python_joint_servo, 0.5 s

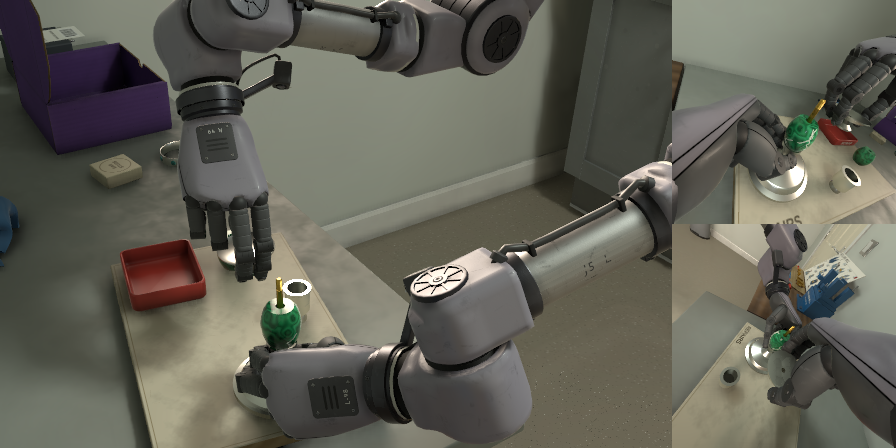R joints 32 4 76 39 -95 -66, 577 -202 127, 0 0 -100, 30 95 0, 43, tips 14 17 125, 23 75 126, 5 74 125, -11 40 65, -27 38 58. L joints 36 -16 35 62 -45 -23, 590 -117 58, -18 -85 -50, -97 22 -3, 16, tips 15 -30 124, 21 -57 125, 5 -63 126, -12 -43 56, -28 -40 51. Torso joints 604. Base. Camera 870 392 562, -48 -71 -52, -83 56 0
right.servo_j([0.554, 0.071, 1.326, 0.684, -1.655, -1.160])
right.gripper.move(0.043)
right.move_thumb(0.014, 0.017, 0.125)
right.move_index(0.023, 0.075, 0.126)
right.move_middle(0.005, 0.074, 0.125)
right.move_ring(-0.011, 0.040, 0.065)
right.move_little(-0.027, 0.038, 0.058)
left.servo_j([0.637, -0.271, 0.606, 1.081, -0.790, -0.397])
left.gripper.move(0.016)
left.move_thumb(0.015, -0.030, 0.124)
left.move_index(0.021, -0.057, 0.125)
left.move_middle(0.005, -0.063, 0.126)
left.move_ring(-0.012, -0.043, 0.056)
left.move_little(-0.028, -0.040, 0.051)
torso.move(0.604)
base.move(0.000, 0.000, 0.000)

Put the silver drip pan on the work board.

right.servo_j([0.425, 0.089, 1.301, 0.608, -1.347, -0.969])
right.gripper.move(0.041)
right.move_thumb(0.015, 0.018, 0.125)
right.move_index(0.023, 0.074, 0.126)
right.move_little(-0.027, 0.038, 0.059)
left.servo_j([0.634, -0.271, 0.603, 1.075, -0.791, -0.391])
left.gripper.move(0.001)
left.move_thumb(0.018, -0.057, 0.114)
left.move_index(0.020, -0.043, 0.119)
left.move_middle(0.004, -0.052, 0.122)
left.move_little(-0.027, -0.039, 0.051)
